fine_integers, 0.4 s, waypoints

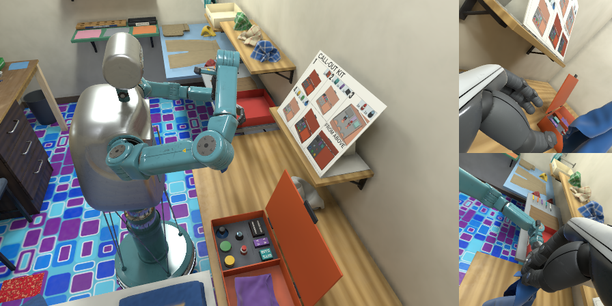R 395 -19 463, -19 11 -98, 30 95 5, 0, tips 14 39 125, 21 46 124, 4 47 126. L 498 129 230, -50 -86 -9, -86 50 0, 39, tips 15 -20 124, 21 -74 125, 4 -74 125. Base. Camera 234 -949 1012, 17 73 -66, 97 -23 0
39492,-1938,46291,-4322,-28995,-1221,0,1363,3894,12501,2088,4571,12408,447,4717,12552,49778,12942,23028,8581,-14875,7823,3947,1531,-1976,12418,2136,-7430,12542,405,-7416,12530,0,0,0

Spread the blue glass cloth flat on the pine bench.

39662,-1819,46313,-7497,-28096,-1576,0,1906,6966,11082,1849,2896,11525,504,3719,11990,49767,12947,23037,8581,-14877,7823,3959,1557,-1970,12419,2131,-7361,12538,410,-7392,12524,-2,-11,3
